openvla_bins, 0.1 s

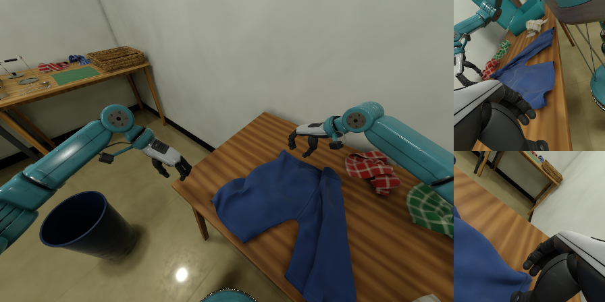R 268 -3 597, 0 70 71, -60 -57 56, 36, tips 15 21 124, 21 73 125, 4 72 125. L -169 79 517, 0 70 72, -99 -10 10, 36, tips 15 -21 124, 21 -72 125, 4 -73 125. Base. Head -6 46. Camera 552, 0 -70 -72

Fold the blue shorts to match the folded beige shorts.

129 128 130 128 130 130 97 128 128 128 128 128 128 128 128 128 129 129 128 128 130 130 97 128 128 128 128 128 128 128 128 128 128 128 128 128 128
